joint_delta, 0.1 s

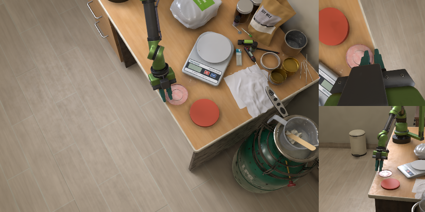R joints -49 50 -20 82 27 28 -31, 493 356 30, 38 28 -88, 58 -82 0, 17. Camera 980 493 1312, -32 -11 -94, -25 97 -3

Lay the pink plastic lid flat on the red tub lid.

R504505506503505490498500
